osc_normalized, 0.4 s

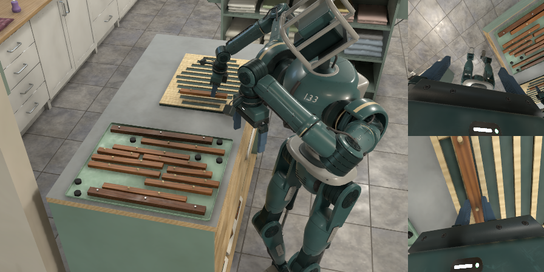R 80 -609 65, 14 -13 -98, -68 -73 0, 25. L 398 123 447, 0 0 -100, 0 -100 0, 110. Base. Camera 1015 972 1297, -38 -68 -63, -87 49 -1

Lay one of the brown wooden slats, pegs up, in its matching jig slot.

[-0.013, -0.011, -0.034, 0.000, 0.000, 0.000, 0.99, 0.000, 0.000, 0.000, 0.000, 0.000, 0.000, -1.00, 0.000, 0.000, 0.000]
